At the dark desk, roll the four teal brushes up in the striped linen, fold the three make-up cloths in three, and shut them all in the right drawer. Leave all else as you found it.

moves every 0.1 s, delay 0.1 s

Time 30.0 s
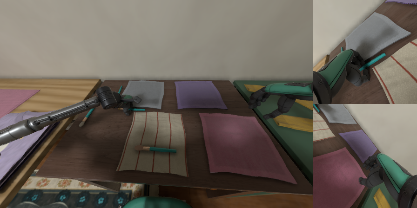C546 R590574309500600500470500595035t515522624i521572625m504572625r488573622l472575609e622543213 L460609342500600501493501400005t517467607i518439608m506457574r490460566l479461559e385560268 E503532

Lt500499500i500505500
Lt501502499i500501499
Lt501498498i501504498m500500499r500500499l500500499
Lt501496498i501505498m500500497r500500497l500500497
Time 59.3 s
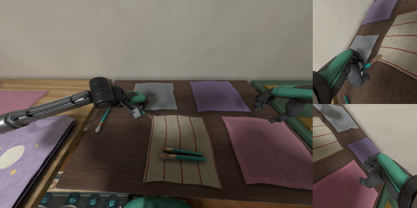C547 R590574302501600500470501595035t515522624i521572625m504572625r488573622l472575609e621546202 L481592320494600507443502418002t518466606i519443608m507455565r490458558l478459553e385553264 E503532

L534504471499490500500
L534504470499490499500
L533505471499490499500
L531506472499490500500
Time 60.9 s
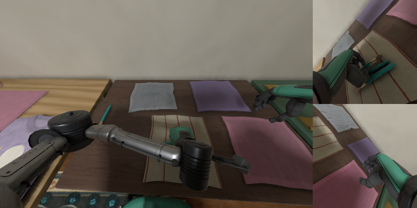C547 R590574302501600500470501595035t515522624i521572625m504572625r488573622l472575609e621546202 L521603287493600501485500401002t518466606i519443608m507455565r490458558l478459553e434567283 E503532

hold
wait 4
L497501500
hold
hold
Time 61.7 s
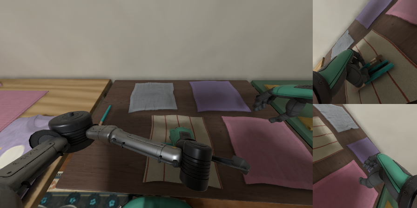C547 R590574302501600500470501595035t515522624i521572625m504572625r488573622l472575609e621546202 L521604287493600501485500401002t518466606i519443608m507455565r490458558l478459553e434568283 E503532

hold
Lt500499499i500502499
L499502499t499500500i500501500
Lt500501500i500499500
Lt500502500i500498500
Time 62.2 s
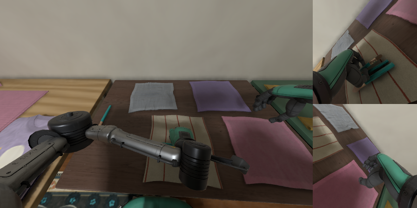C547 R590574302501600500470501595035t515522624i521572625m504572625r488573622l472575609e621546202 L520604287493600501485500401002t518466606i519443608m507455565r490458558l478459553e434568283 E503532

Lt500503500i500498500
Lt500503500i500497500
Lt500507501i499492500m500501504r500500502l500501502
Lt500505501m500501506r500500504l500501504
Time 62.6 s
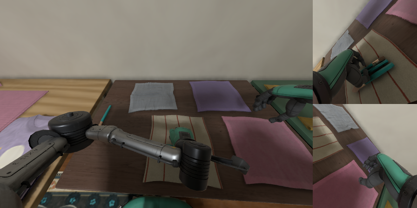C547 R590574302501600500470501595035t515522624i521572625m504572625r488573622l472575609e621546202 L520604287493600501485500401007t518469606i519440608m507455565r490458558l478459553e434568283 E503532

L498499500t500503500m500500506r500501504
L497491500i499498500m499500505r500500503l500500503
L496482501m499500504r500500502e515486507
L494477502500501500500r500500502l500500502e512482509
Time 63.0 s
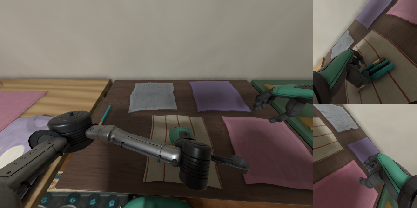C547 R590574302501600500470501595035t515522624i521572625m504572625r488573622l472575609e621546202 L520602287493600501485500401015t518474606i518433608m507456571r490459562l478460557e434567283 E503532

L492479504500504500500r500500502e507483508
L489488506500509500500
L486496508500513499500r500501501l501501501
L483500509500515499500r500501501
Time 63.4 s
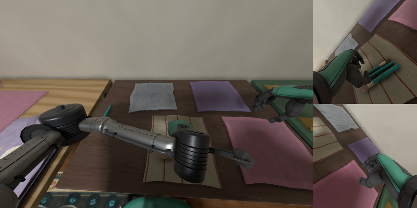C547 R590574302501600500470501595035t515522624i521572625m504572625r488573622l472575609e621546202 L518595289493600501479499402015t518474606i517432608m506456574r490459564l478460558e430562286 E503532

L480501510500516499500
L478501512499516500500r500500501
L476502513499516500500r500500501
L474501513499516499500
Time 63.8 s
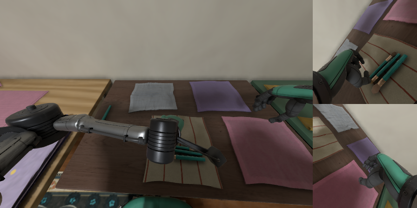C547 R590574302501600500470501595035t515522624i521572625m504572625r488573622l472575609e621546202 L511594293494600501458499409015t518474606i517432608m506456574r490460565l479461559e415559283 E503532

L472501514500516499500
L470501515500516499500e475488490
L468501516500516499500e477487489
L467501516500516499500e479487488
